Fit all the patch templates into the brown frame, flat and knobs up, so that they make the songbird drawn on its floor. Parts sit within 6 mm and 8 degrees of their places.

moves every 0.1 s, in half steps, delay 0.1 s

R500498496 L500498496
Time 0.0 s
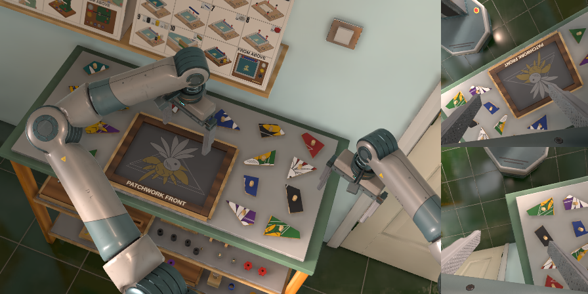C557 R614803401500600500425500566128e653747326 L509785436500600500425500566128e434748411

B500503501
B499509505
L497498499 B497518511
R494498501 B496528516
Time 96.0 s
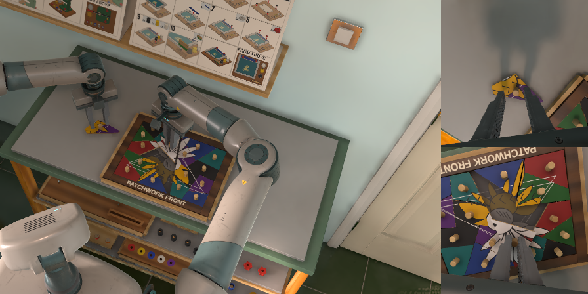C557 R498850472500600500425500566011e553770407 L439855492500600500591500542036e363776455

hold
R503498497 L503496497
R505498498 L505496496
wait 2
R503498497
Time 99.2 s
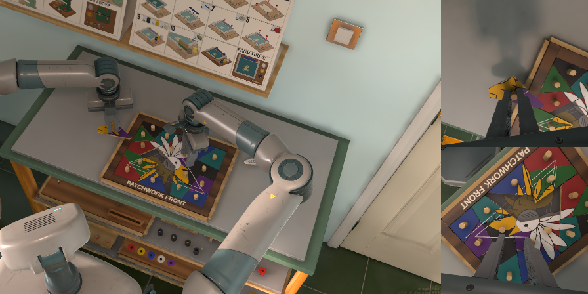C557 R514847456492600498471499596036e572766395 L454847481500600500599500513012e371771457

R639496468498580514500e597510404 L594498422500558500500
R645496492499570512500e577510417 L594498422500558500500
R648500517500556509500e555514438 L592498421499560498500
R647506535501544506500 L592500421499560498500
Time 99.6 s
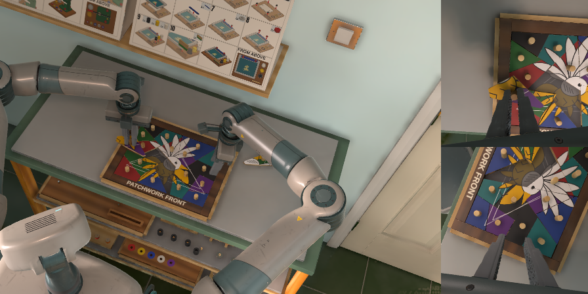C557 R535846451484599503514500599036e589767379 L469847469499600500598501481012e383770459

R643514550500534504500 L590504422499558498500
R634522560501524502500 L591508424499558498500
R624528565500516500500 L585510427500554500500e593508498
R611532566502510499500 L577514432500550500500e588512496
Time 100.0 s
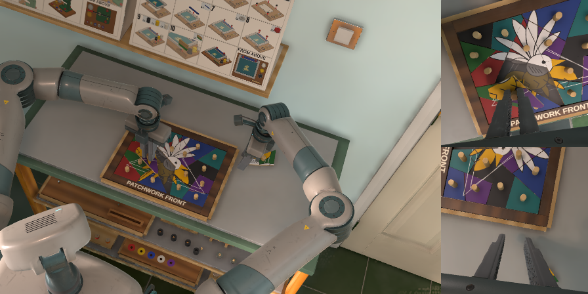C557 R558849459482598505533501595036e594770374 L483848457500600500587500451012e397771459

R589528556 L564512443500542500500e570510495
R567522547 L548512456499534498500e555512495
R540514530 L531506471
hold
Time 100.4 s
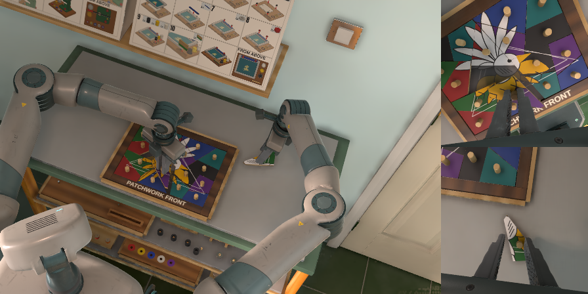C557 R573854468481598506536501593036e591776378 L494850448499600500573501432012e409772459

hold
L499498498
hold
hold
hold
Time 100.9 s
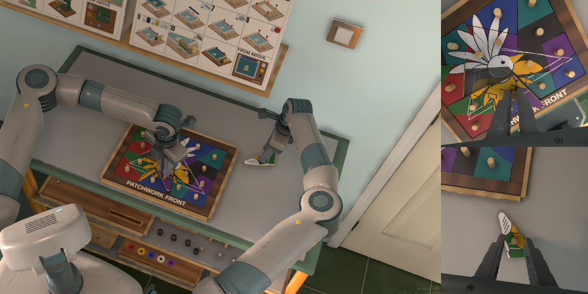C557 R574854469482598507536500593036e590777380 L495851447500600500572500430012e411772458

hold
R494496501 L496498500
L494498501
R494496501
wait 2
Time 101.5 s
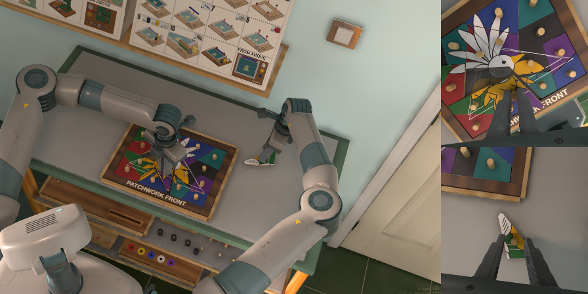C557 R574854470482598507536500593036e589777380 L495851448500600500572500430012e411772458

hold
R498502496 L503508501499502492500
R498506496500502500500 L505518502498502486500
R498508496 L505524502499502483500
R499510498 L503524501500500485500
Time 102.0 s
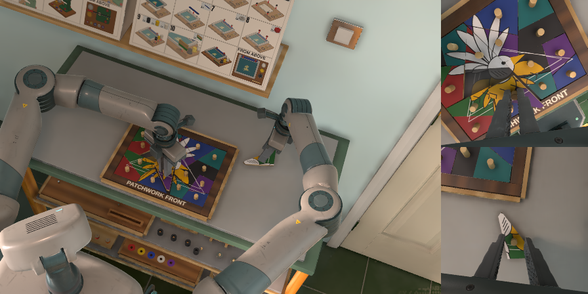C557 R574855470482598507536500593036e589777380 L495852448503600499571498430012e409774459

R499510498 L500522500500500489500
R499510498 L500518500
R499508498 L499512498
R499508498 L497508499
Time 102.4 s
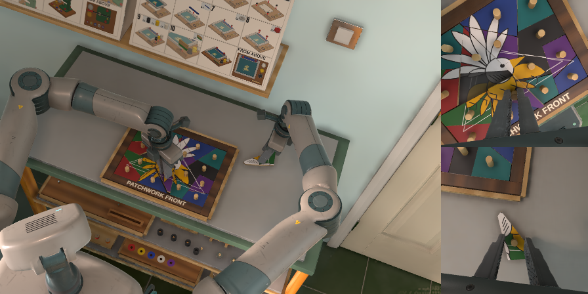C557 R574857469482598507536500593036e590778380 L496856448510600499571492430012e406778460

R497506499 L493504499
R497506499 L491500500
R497504499 L490500498499500503500
R497504499 L493500499500500504500
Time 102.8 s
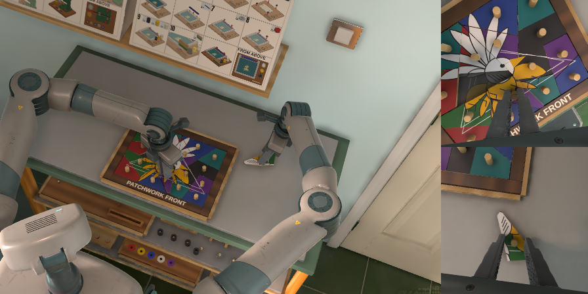C557 R574858470482598507536500593036e590779380 L495857448510599499571492430012e405778460

L497502499500500511500
R498502496 L497504499503500516500
L499504498503500516500
R498500496500500500464 L498504496503500512511
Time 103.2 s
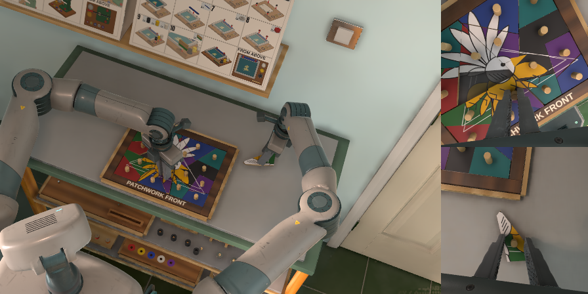C557 R574859470482598507536500593036e589780380 L495857448505600499571496430012e408778460

hold
hold
L499498498
R497494499 L499494498
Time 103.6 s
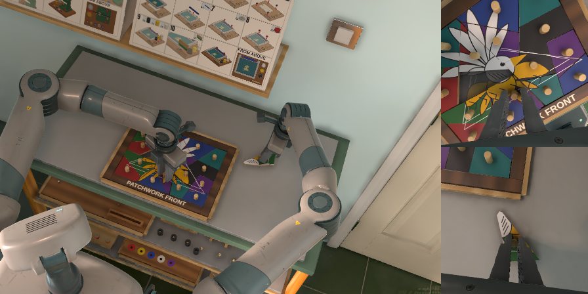C557 R574859469482598507536500593011e590780380 L495858448500600500571500430023e412777459

R497472499 L499472498
R494450496500498500500 L496450502
R477444482500488500500 L484446509500496500500e484466498
R452450467500474500500 L467454519500492500500
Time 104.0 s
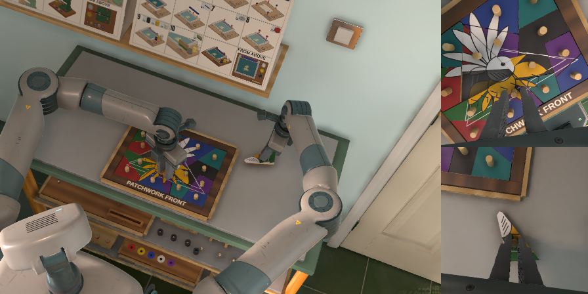C557 R574855469482598507536500593011e590778380 L495854448500600500571500430023e411776459

R421460446500456500500 L447466533500486500500
R394464429500440500500e510474482 L430470549500482500540
R374468419500426500500e504474489 L415472560500478500540
R358474415500416500500e495478502 L406470564500476500540
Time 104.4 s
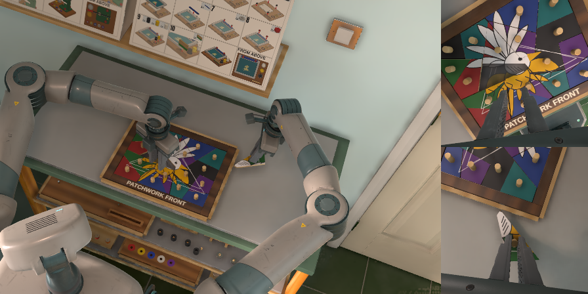C557 R562849461481598503513500599011e592774377 L487848454500600500576500435043e404771459

R349482419498406501500e479486522 L402470566500476500512
R343490428498398501500 L402468566500476500500
R340494442498392501500 L403466568500476500500
R340498460498386501500 L403466568500474500500
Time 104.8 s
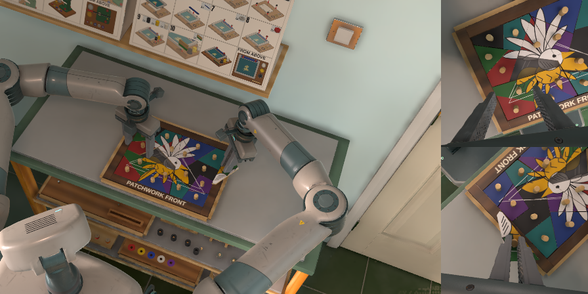C557 R539846449483598493462500593011e590770378 L472843464500600500584500446070e389769459

R342498479498382501500 L403466568500474500500e422488487
R346500499498378501500 L402466566501474502500
R353500524500378500500e367506608 L404464565501476502500
R363502546500378500500 L404466565501476502500
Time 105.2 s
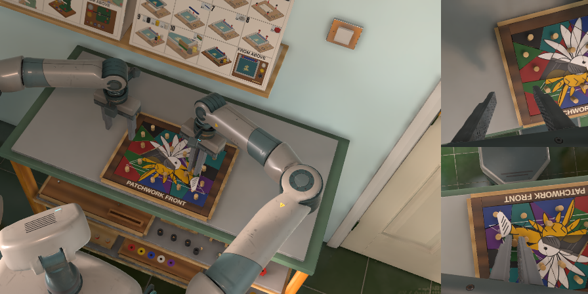C557 R514846447490598483414500551011e578771391 L457838476500600500591500458070e375768457

R377508564500384500500 L410468563500478500500
R395514574501394502500 L416470557500478500500
R419518569503414501500 L431474546500482500500
R442514561503434501500 L448478535501486502500e476494491
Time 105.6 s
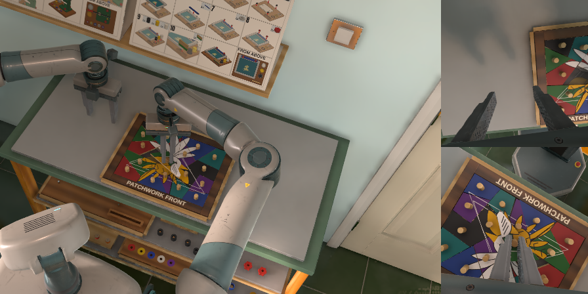C557 R495848457502598480400500491011e554773407 L443834486500600500595499470070e365767454

R467510539503458501500 L470484520501492502500e489492494
R485504520
hold
hold
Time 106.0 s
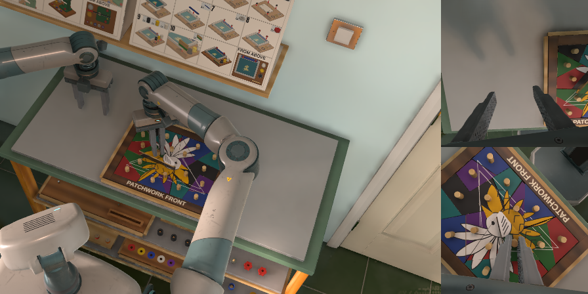C557 R489850464506598481405500468011e542776412 L437832490500600500597500474070e361766453

hold
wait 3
R505498496 L505496496
hold
hold
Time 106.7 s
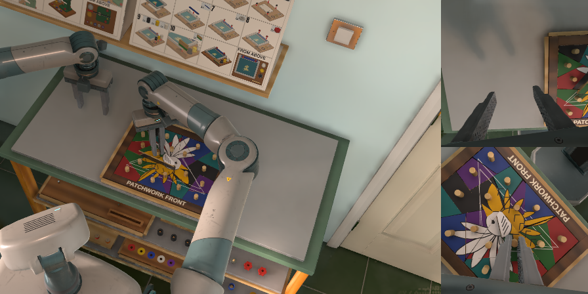C557 R489850464506598482405500468011e541776413 L437832490500600500597500475070e361765453

L503498497
hold
hold
R499508503505500502500
R496518506509498505500
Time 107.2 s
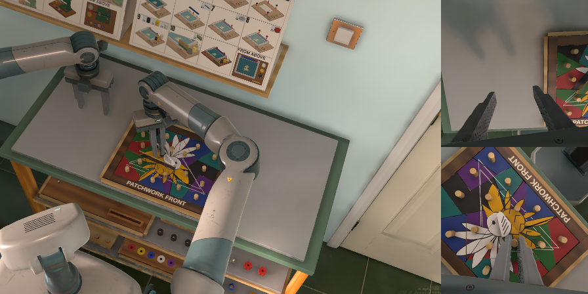C557 R489850464506598482405500468011e542776412 L438832490500600500597500474070e361765453

R496524506511498504500
R497526503509500505500
R498522501
R499518498
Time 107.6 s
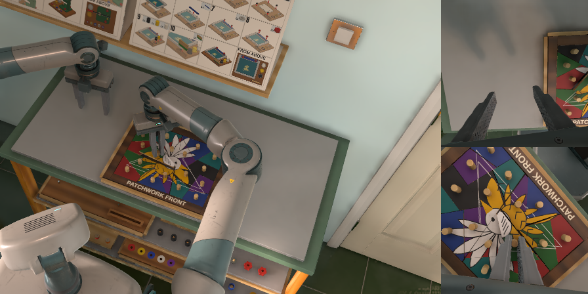C557 R488854465504599486406499467011e544777412 L438832490500600500597500474070e361765453

R501512497
R503508497
R506504493
R510500489
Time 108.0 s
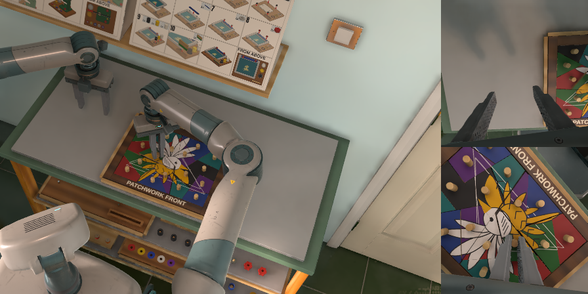C557 R488856465503599487405499468011e544779412 L438832490500600500597500474070e361765453

R511500491
R507500492497500499500
R503502497494500496500
R499504498491500495500
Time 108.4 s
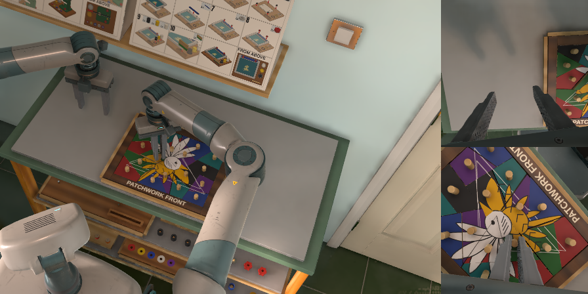C557 R490856464503599486405499468011e546779411 L438831489500600500597500474070e361765453

R499502498493500494500
R499502498494500496512
hold
hold
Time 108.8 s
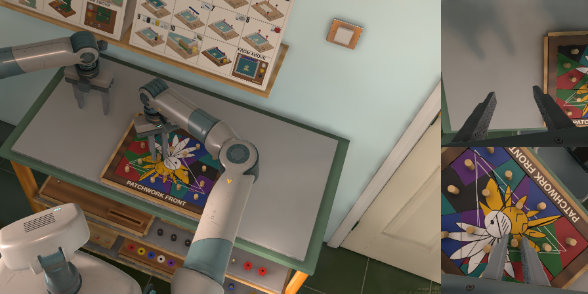C557 R489857464506598482405500468023e542780413 L438832490500600500597500475070e361765453

hold
R501494497
R501474497
R505450498
R525442491503508501500e522464490
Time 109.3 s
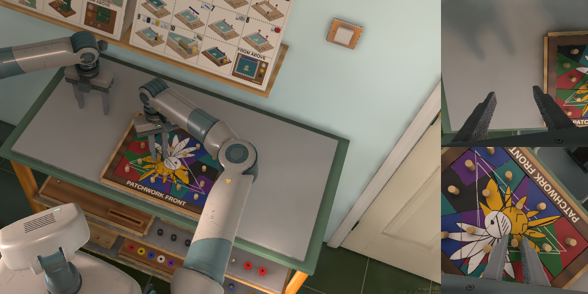C557 R489857464506598482405500468023e542780413 L438832490500600500597500474070e361765453

R552448483505518502500
R587456474507532501500
R617458467510544502540
R640454459512554503540
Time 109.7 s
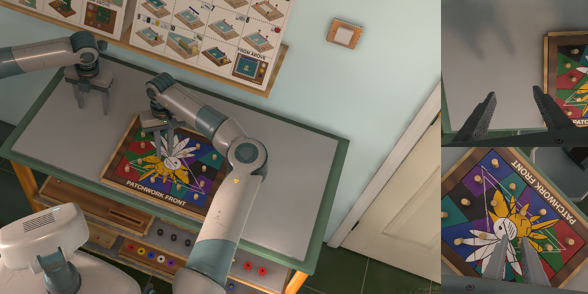C557 R496848462505599484403500475023e549774410 L438832490500600500597500474070e361765453

R651450456514558502540
R657446454515560500517e634464398
R657446454514560498500e620464396
R651448456512558497500e605466396
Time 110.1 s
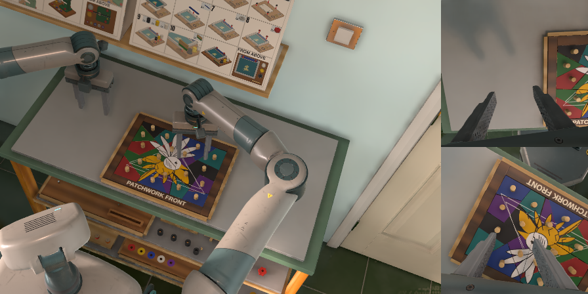C557 R518841456499600491400500505070e572769396 L438832489500600500597500474070e361765453

R640452459512554497500
R619460466509546496500
R591468474507534497500
R558480483504522498500
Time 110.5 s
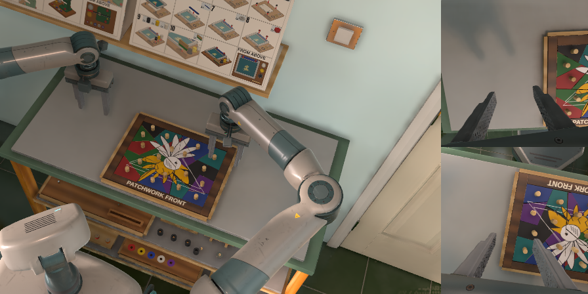C557 R541834450499600498406500535070e587764379 L438831489500600500597500474070e361765453

hold
hold
hold
hold
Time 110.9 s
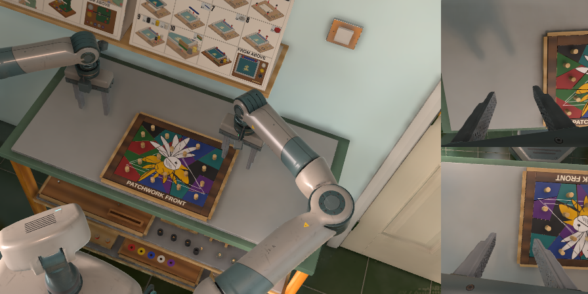C557 R548831448500600500410500544070e591763374 L438831489500600500597500474070e361765453

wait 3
R497498497
hold
hold
R499498498
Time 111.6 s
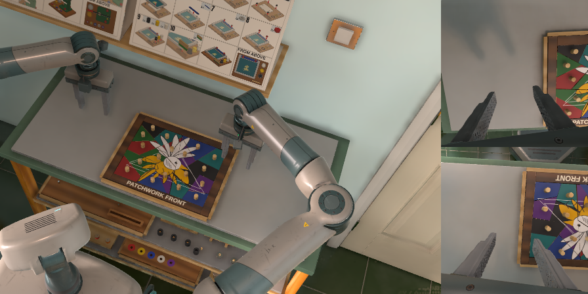C557 R548831448500600500410500544070e591763374 L438831489500600500597500474070e361765453

hold
hold
hold
hold
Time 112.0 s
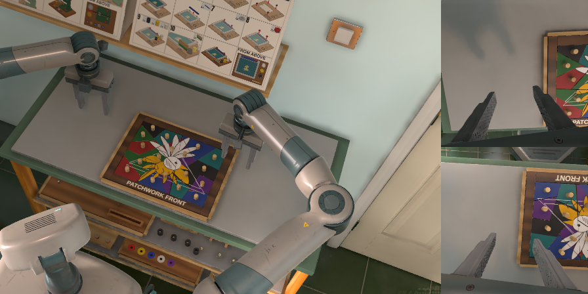C557 R548831448500600500410500544070e591763374 L438831489500600500597500474070e361765453

hold
hold
hold
hold
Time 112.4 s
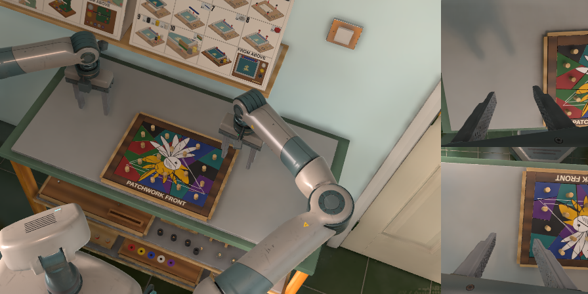C557 R548831448500600500410500544070e591763374 L438831489500600500597500474070e361765453

done
